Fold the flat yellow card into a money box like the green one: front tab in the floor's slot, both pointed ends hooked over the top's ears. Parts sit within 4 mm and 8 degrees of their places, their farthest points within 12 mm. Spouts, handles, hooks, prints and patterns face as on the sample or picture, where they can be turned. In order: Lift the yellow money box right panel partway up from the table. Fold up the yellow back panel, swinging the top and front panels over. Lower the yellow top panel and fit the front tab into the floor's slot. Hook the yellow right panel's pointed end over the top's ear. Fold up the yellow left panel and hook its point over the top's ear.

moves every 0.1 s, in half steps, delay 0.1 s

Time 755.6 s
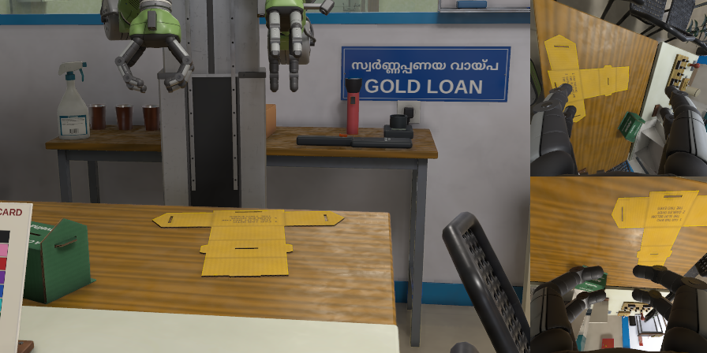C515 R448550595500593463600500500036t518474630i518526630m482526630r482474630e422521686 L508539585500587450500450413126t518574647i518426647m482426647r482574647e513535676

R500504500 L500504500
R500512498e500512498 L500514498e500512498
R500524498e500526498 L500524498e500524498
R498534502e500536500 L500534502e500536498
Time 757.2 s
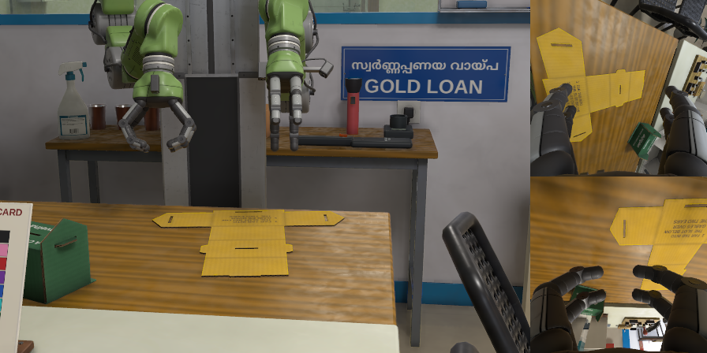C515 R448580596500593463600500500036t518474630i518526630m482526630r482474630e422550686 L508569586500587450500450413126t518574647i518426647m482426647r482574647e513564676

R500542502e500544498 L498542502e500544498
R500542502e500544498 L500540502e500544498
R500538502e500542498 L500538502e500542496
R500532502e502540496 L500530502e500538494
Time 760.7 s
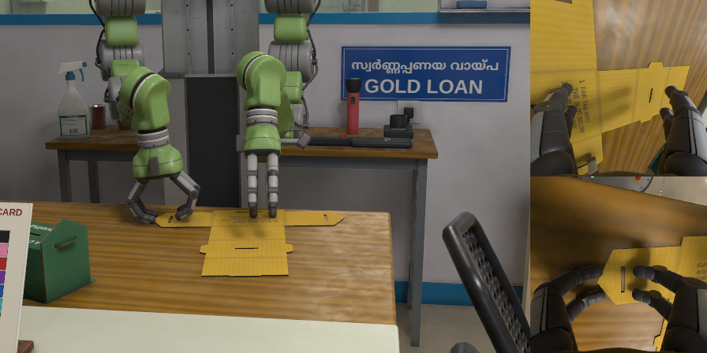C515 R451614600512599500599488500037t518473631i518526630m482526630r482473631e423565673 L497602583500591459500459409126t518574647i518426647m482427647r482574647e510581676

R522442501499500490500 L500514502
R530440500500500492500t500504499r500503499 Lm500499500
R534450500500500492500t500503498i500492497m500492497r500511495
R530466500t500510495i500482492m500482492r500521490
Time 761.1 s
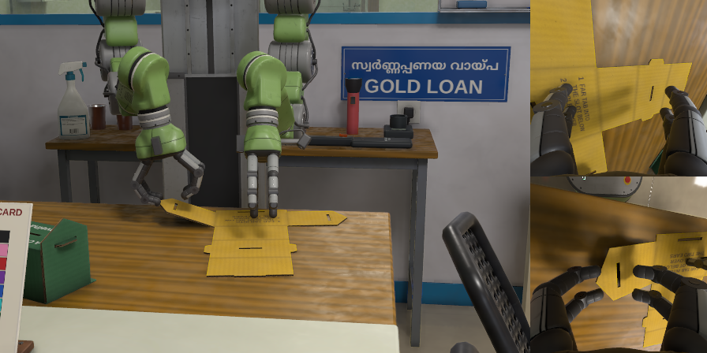C515 R455603600519598500598481500039t518471632i518526630m482526630r482471632e424561672 L497603583500592460499460408126t518574647i518426647m482426646r482574647e510581675

R520482501502500494500t500506497i500487495m500487495r500517493
R500498500502500492500t500499500i500507503m500507503r500495502
R472512502499500488500t500496502
R456528502499500488500e477516517 Lm500502501
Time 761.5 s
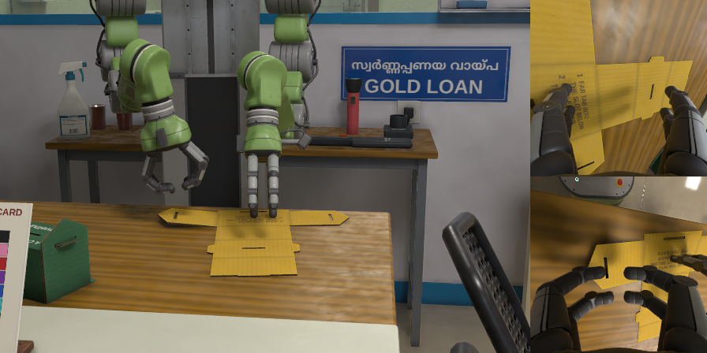C515 R457600599524597500597476500026t518476630i518518628m482518628r482482628e424560671 L497603583500592460500460408126t518574647i518426646m482425646r482574647e510581675

R454542503499500488500e479518517
R466550502499500490500e483518515
R486548501499500490500e491520511 Lm500502501
R498534500e496516506 Le501510514
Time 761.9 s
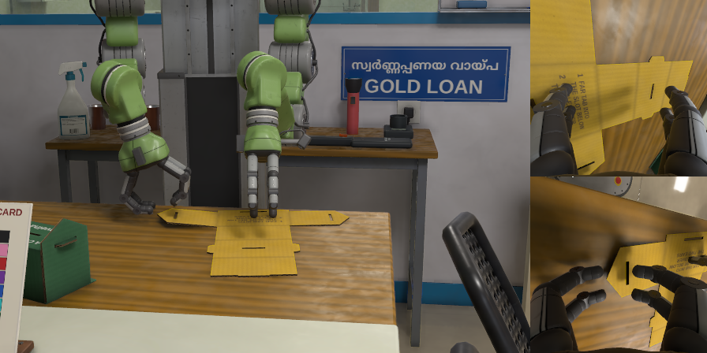C515 R449609600532595500595468500036t518474631i518525630m482525630r482474630e420564674 L497603583500592460500460408126t518574647i518426647m482425646r482574647e510581675

R502514500500500498500 Lm500502501
R502500500 L500512502m500503501
hold
hold
R514506499498498508500t500506500i500495501m500495501r500505501
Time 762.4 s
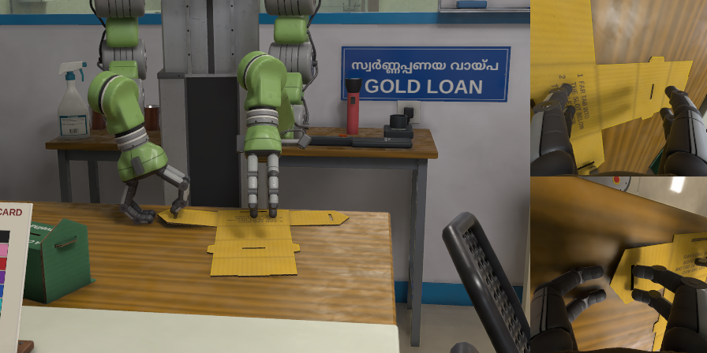C515 R450612600534594500594466500035t518474631i518525630m482525630r482474630e419566675 L497603583500592460500460408126t518574647i518426647m482425646r482574647e510582675

R524506499499498516500 Lm500504501
R520492499500498502500i500495500m500495500r500505500
R510470499501500482500t500503500i500494500m500494500r500505500
R508450500500500472500i500494500m500494500r500506500
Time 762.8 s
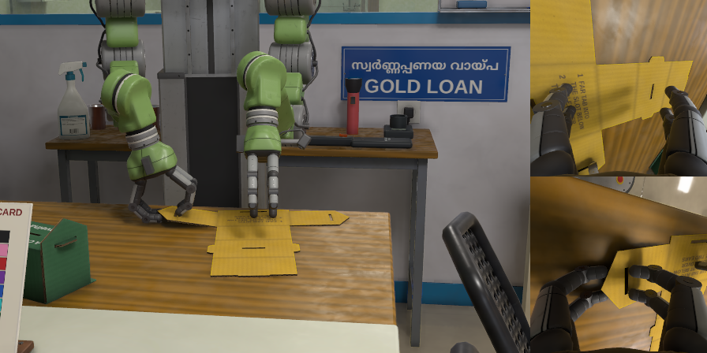C515 R453611599531595501595469501025t518479631i518521631m482521631r482479631e421566674 L497603583500592460500460408126t518574647i518426646m482426646r482574647e510582675

R514442499498500472500t500502500i500495500m500495500
R524448501499500478500t500503500i500494500m500494500r500500499 Lm500503502
R532456500501500484500t500504500i500495500m500495500r500499499
R534468500501500488500t500504500i500495500m500495500
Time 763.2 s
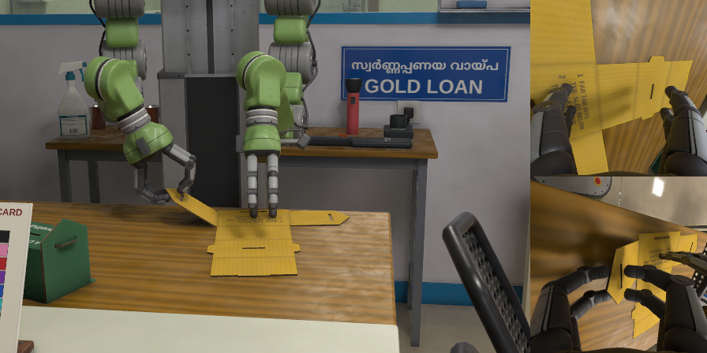C515 R457600599548588500588452501016t518482631i518514631m482514631r482482631e419565673 L497603583500592460500460408126t518574647i518426647m482426646r482574647e510582675

R532476500t500499500i500494500m500494500
R528484500500500496500i500494499m500494499
R524488501i500494499m500494499
R514494501t500505498i500496497m500496497r500505498
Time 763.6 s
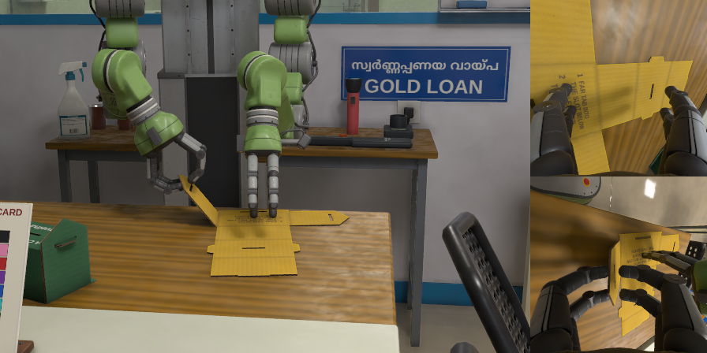C515 R464595599552586501586448501009t518482631i518507631m482507631r482481631e420564672 L497603583500592460500460408126t518574647i518426647m482426647r482574647e510582675

Rt500513494i500488491m500488491r500516492
Rt500518489i500481484m500481484r500524485
Rt500515490i500482485m500482485r500521486 Lm500503501
hold
hold
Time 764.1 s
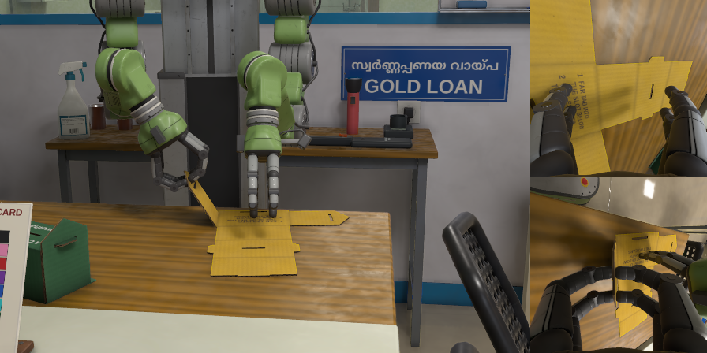C515 R465595599552585501585448501000t519488629i518503627m482503627r482488628e421564672 L497603583500592460500460408126t518574647i518426647m482426647r482574647e510582675

Rr500519487 L500492494
L499472482
L496446460498500500500m500501500
L491432444506500500500m500498499
R500498508494500500500 L488428433512498499500
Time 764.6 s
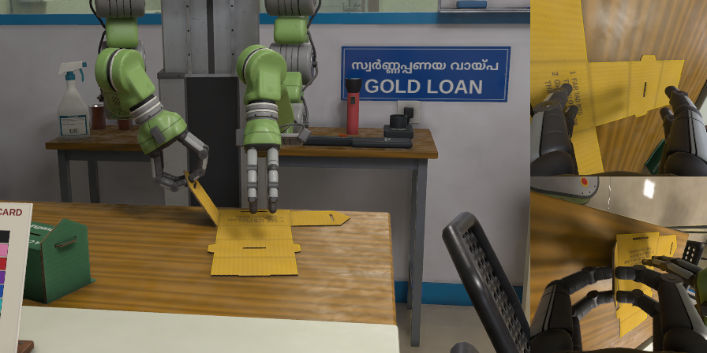C515 R465595599552585501585448501000t519488629i518503627m482503627r482488628e421564672 L497597579500592460500460408126t518574647i518426647m482429648r482574647e509579669

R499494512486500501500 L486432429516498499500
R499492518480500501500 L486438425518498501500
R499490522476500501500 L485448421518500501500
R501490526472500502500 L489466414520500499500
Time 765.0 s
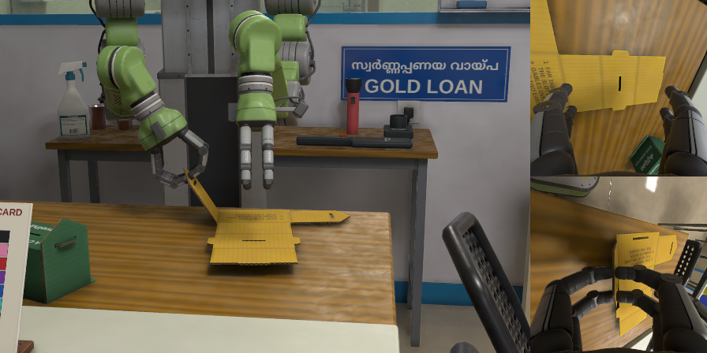C515 R465594601552585493585448505000t519488629i518503627m482503627r482488628e420566677 L494584564500596471501471404126t518574647i518426647m482427647r482574647e506562648

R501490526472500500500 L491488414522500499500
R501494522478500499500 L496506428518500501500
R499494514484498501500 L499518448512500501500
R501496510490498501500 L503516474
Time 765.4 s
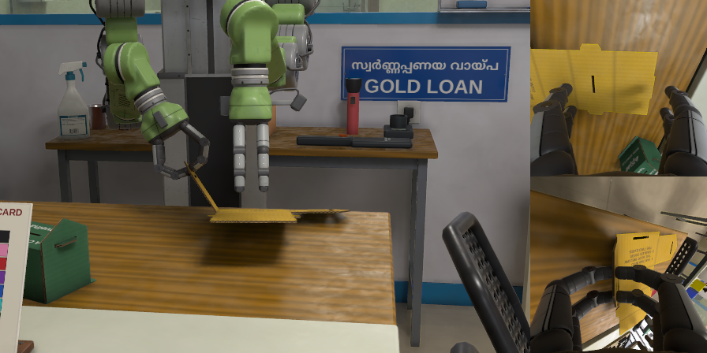C515 R465592605552582477585450514000t519488629i518503627m482503627r482488628e418573688 L493580547500599487501487401126t518574647i518426647m482427647r482574647e504541627

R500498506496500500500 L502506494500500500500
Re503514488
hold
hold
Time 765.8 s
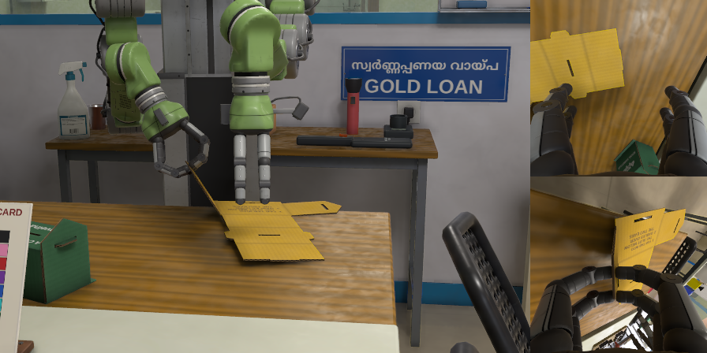C515 R465592606552581474585451517000t519488629i518503627m482503627r482488628e418576690 L493582543500600490501490400126t518574647i518426647m482427647r482574647e504536624

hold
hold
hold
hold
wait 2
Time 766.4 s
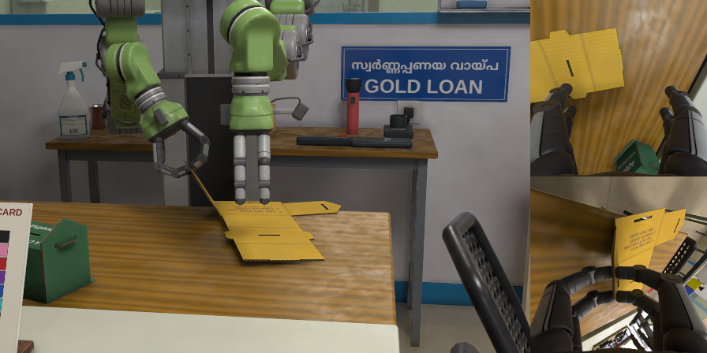C515 R465592606552581474585451517000t519488629i518503627m482503627r482488628e418576689 L493583543500599490501490401126t518574647i518426647m482427647r482574647e504537624

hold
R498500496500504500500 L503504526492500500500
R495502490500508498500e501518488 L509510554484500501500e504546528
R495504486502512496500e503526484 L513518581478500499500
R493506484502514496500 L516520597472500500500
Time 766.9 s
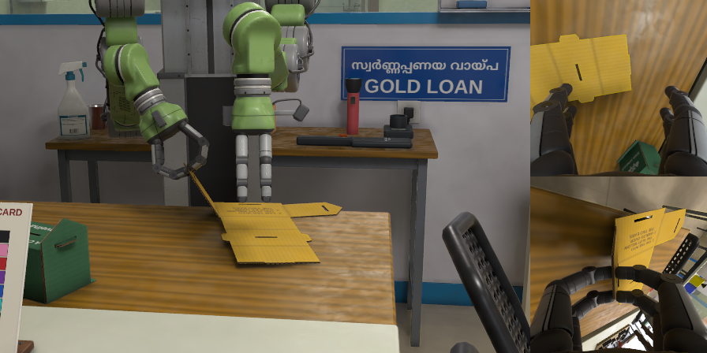C515 R464592604552581472585450513000t519488629i518503627m482503627r482488628e418578689 L494584549500599483501483401126t518574647i518426647m482427647r482574647e504544630

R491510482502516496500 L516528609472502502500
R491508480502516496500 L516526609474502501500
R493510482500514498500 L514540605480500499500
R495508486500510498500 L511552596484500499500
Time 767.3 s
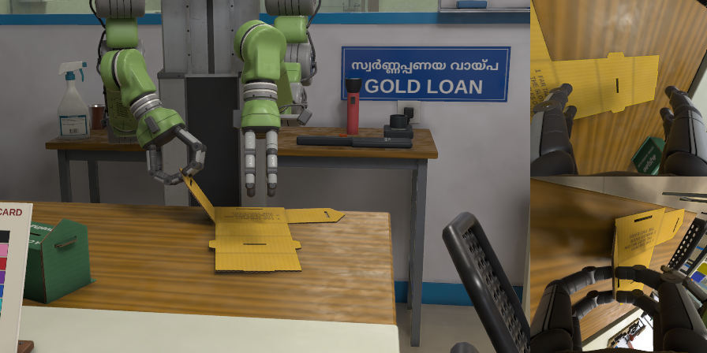C515 R462594600551580468584447503000t519488629i518503627m482503627r482488628e418581687 L497590571500593463500463407126t518574647i518426647m482427647r482574647e508567657

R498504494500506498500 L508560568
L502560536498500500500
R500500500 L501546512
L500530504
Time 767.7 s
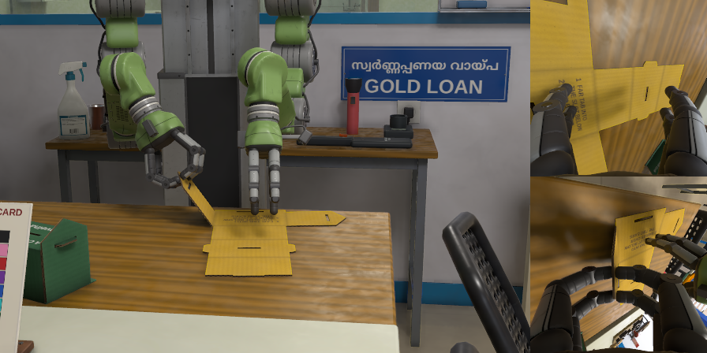C515 R462595599551579466584446500000t519488629i518503627m482503627r482488628e418584686 L498602583500591458500458409126t518574647i518426647m482427647r482574647e510578677

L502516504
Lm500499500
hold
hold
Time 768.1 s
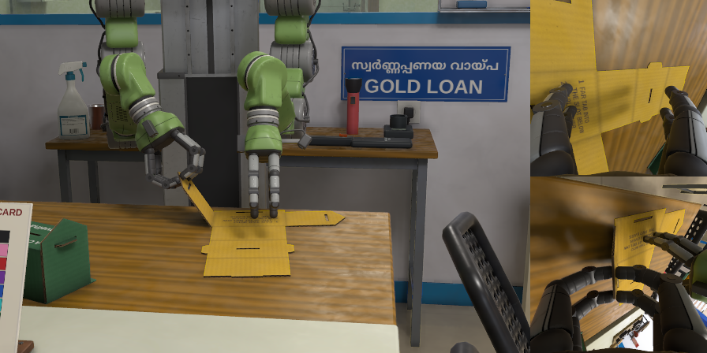C515 R462595599551579466584446500000t519488629i518503627m482503627r482488628e418584686 L498602583500591459500459409126t518574647i518426647m482426647r482574647e510578677

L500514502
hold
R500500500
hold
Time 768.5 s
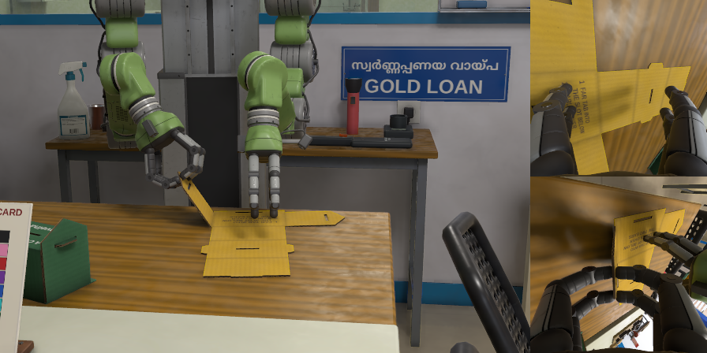C515 R462595599551579466584446500000t519488629i518503627m482503627r482488628e418584685 L498602583500592460500460408126t518574647i518426646m482426646r482574647e510578676

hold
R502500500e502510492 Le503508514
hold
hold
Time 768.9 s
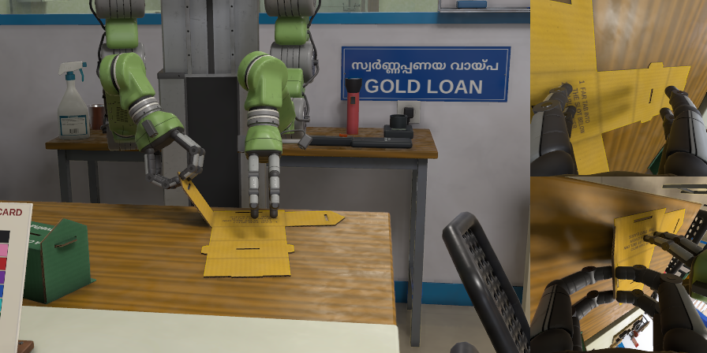C515 R462595598551579466584446500000t519488629i518503627m482503627r482488628e419585685 L498602583500592460500460408126t518574647i518426647m482426647r482574647e510578676

Rt500509494i500487491m500487491r500513493
Rt500502499i500496498m500496498r500504499
Rt500499500i500501500m500501500r500499500
Rt500498500
Rt500498500i500502500m500502500r500498500
Rt500498500i500503500m500503500r500497500
Rt500493501i500511501m500511501r500492501
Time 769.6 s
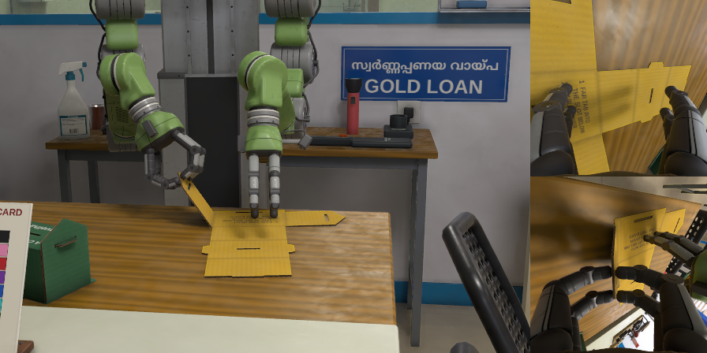C515 R462595598551579466584446500003t519486629i518504627m482504627r482486628e419585684 L498603583500592460500460408126t518574647i518426647m482426647r482574647e510578676

Ri500514502m500514502r500491501
Rt500494501r500493502
Rt500498500i500507502m500507502r500496501
Rt500499500r500498501
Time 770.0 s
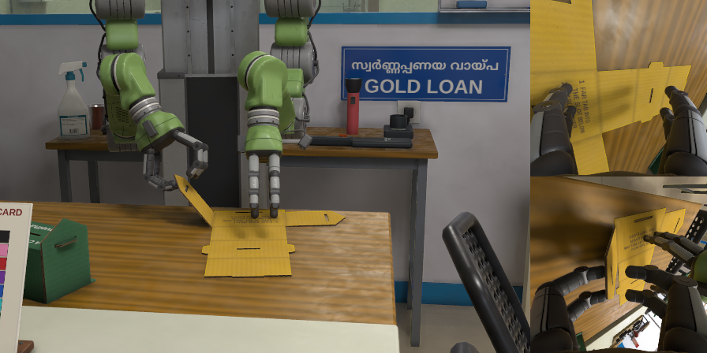C515 R462595598551579466584446500023t519478630i518517629m482517629r482477630e419585684 L498603583500592460500460408126t518574647i518426647m482426647r482574647e510578676

Rt500500501i500502501m500502501
R500500500502500500500r500500501 Lm500501500
R502500500506496502500t500501500r500502500
R502500498512492501500r500503500
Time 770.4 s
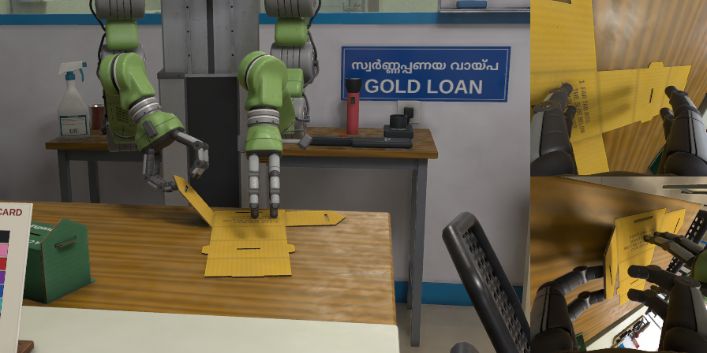C515 R462595598551580467584446500026t519478631i518519630m482520630r482476631e419585684 L498603583500592460500460408126t518574647i518426647m482426646r482574647e510578676

R502500498520488503500t500502499r500501500
R502498498524484503500t500503499i500497499m500497499r500503499 Li500499500
R504498498526482503500t500505498i500494498m500494498r500506498
R504498498524484503500
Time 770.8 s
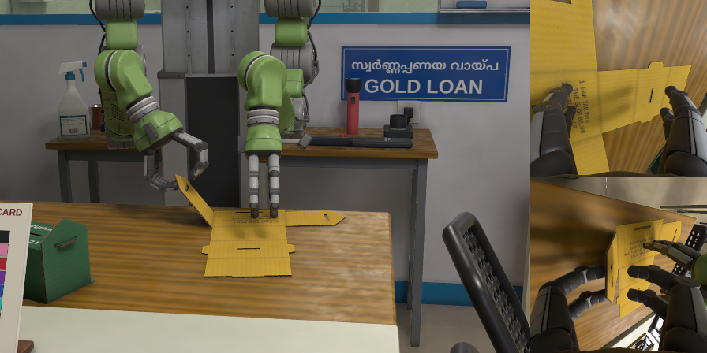C515 R462595598552584484585447500023t519480631i518518630m482518630r482479630e420582676 L498603583500592460500460408126t518574647i518426647m482426646r482574647e510578676

R502498498520488501500r500503499 Lm500501501
R502498498514492501500i500499500m500499500
Rt500501501m500500501r500499501
R502498500502498500500i500500501
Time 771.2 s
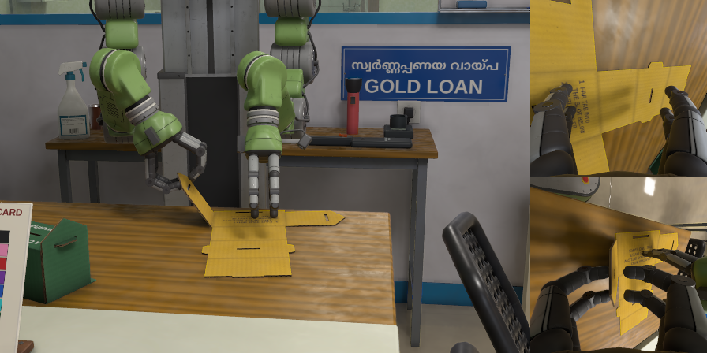C515 R463595598552586500586448500015t519483629i518514629m482514629r482482629e421577667 L498603583500592460500460408126t518574647i518426647m482426646r482574647e510578676

R500498502
Rt500497501i500506502m500506501r500498501
Rt500496501i500506501
hold
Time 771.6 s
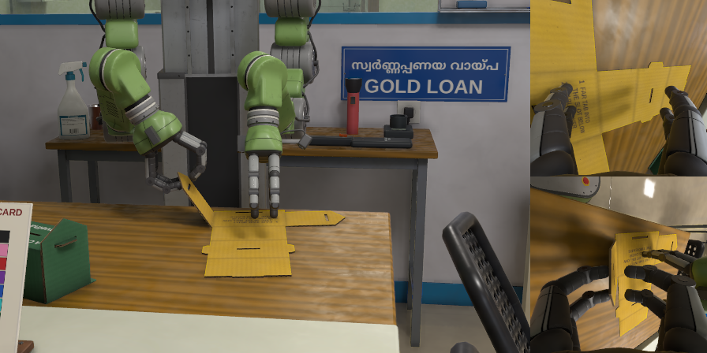C515 R463595598552585500585448501019t519481631i518517630m482517630r482481630e421576666 L498602583500592460500460408126t518574647i518426647m482426647r482574647e510578676

Rt500498500
Rt500503499i500499500m500499500
Rt500507499i500495500m500495500
Rt500506500
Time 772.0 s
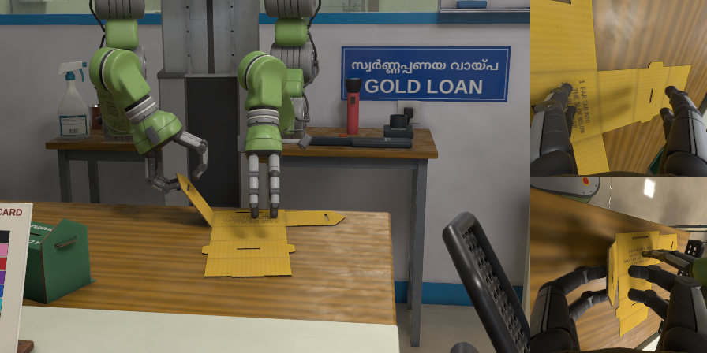C515 R463595598552585500585448500023t519481631i518519630m482520630r482480631e421576666 L498602583500592460500460408126t518574647i518426647m482426647r482574647e510578676

Rt500499500i500495500m500495500
Ri500495500m500495500
Ri500495500m500495500
Ri500495500m500495500 Li500499499
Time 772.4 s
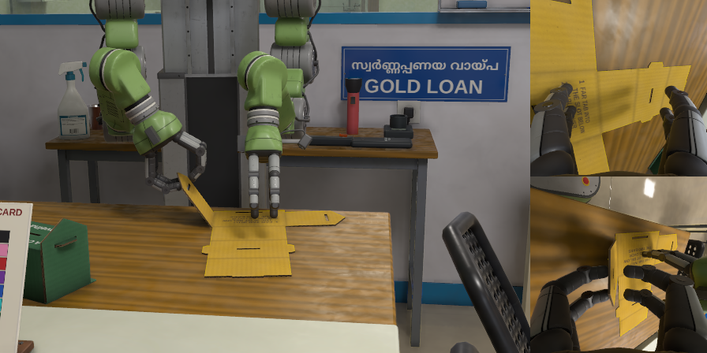C515 R463595598552585500585448500016t519481631i518513631m482513630r482480631e421576666 L498602583500592460500460408126t518574647i518426647m482426647r482574647e510578676

Ri500495500m500495500
Ri500495500m500495500 Lm500502501
Ri500495500m500495500
Rt500503499i500499499m500499499r500501499
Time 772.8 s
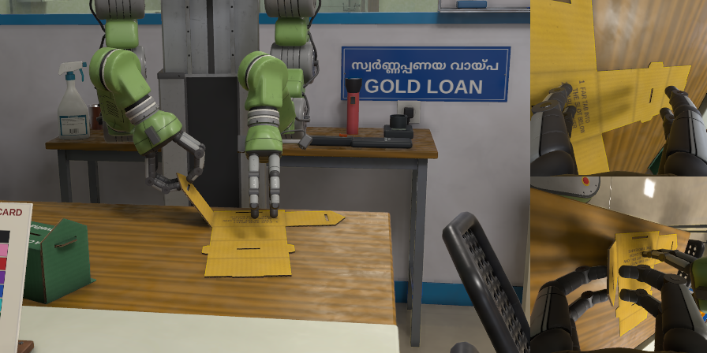C515 R463595598552585500585448501011t519481631i518507631m482508631r482480631e421576666 L498603583500592460500460408126t518574647i518426646m482426647r482574647e510578677

Rt500510496i500491493m500491493r500512494 Li500499500
Rt500516492i500483486m500483486r500521488
Rt500517490i500479483m500479483r500524485
Ri500482487m500483487r500519489
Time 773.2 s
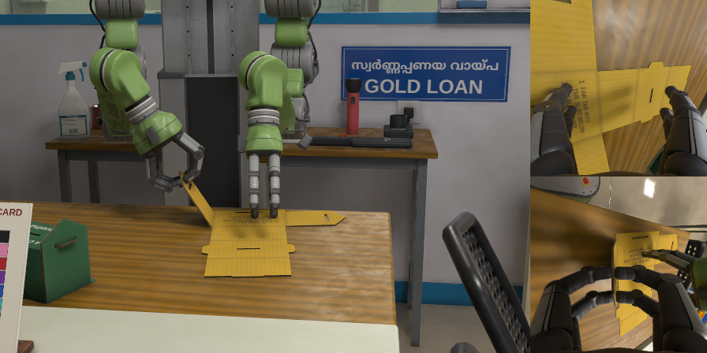C515 R463595598552585500585448500000t519487629i518502627m482502627r482487627e421576666 L498603583500592460500460408126t518574647i518426646m482426647r482574647e510578677

hold
Rt499513491i500482486
Rr500519488
Rm500482486
hold
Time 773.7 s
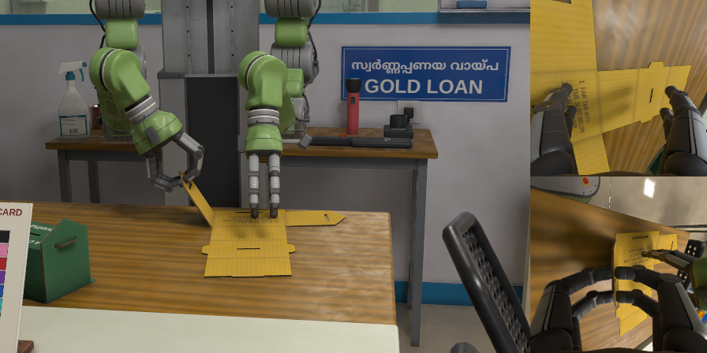C515 R463595598552585500585448500000t517487629i518502627m482502627r482487628e421576666 L498602583500592460500460408126t518574647i518426647m482426647r482574647e510578677

Lm500502500
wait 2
L500500496m500502501
L501480488
L496454468498500502500
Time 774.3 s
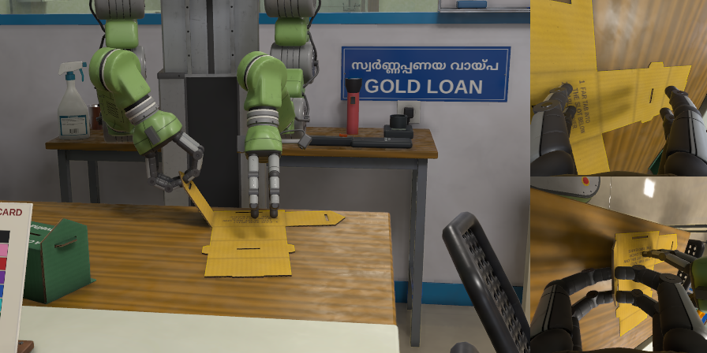C515 R463595598552585500585448500000t517487629i518502627m482502627r482487628e421576666 L498603583501592460500460408126t518574647i518426646m482426646r482574647e510578676

L489434451504500502500m500499500
R500498506496500500500 L482428437510500499500i500501500
R499496510490500501500 L478432429514500499500
R499492516484500501500 L476438425516500499500
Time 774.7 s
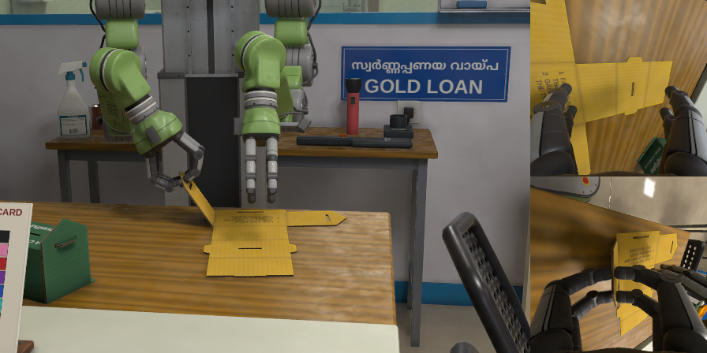C515 R463595598552585499585448501000t517487629i518502627m482502627r482487628e421576667 L496591573500593463500463407126t518574647i518425646m482426647r482574647e508569663

R499490520476500501500 L478444421518500499500
R501490524472500502500 L479460417520500501500
R501490526472500500500 L483478413522498501500
R501492524476500499500 L490500422520500501500
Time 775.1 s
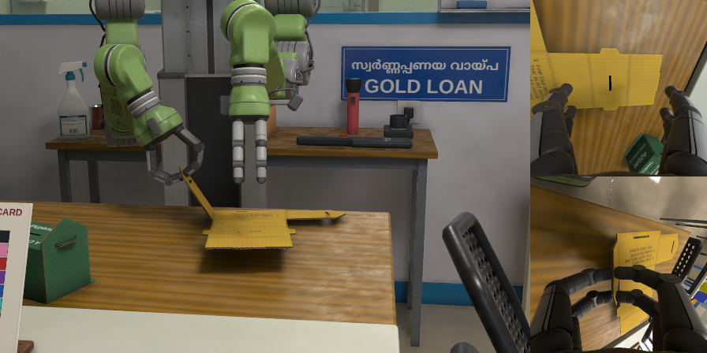C515 R462593602552585486586449509000t517487629i518502627m482502627r482487628e420581675 L491581556500597477500477403126t518574647i518426646m482426647r482574647e504550640

R501494518482500501500 L496514438514500499500
R501496512488500501500 L500516464508500500500
L501508486
hold
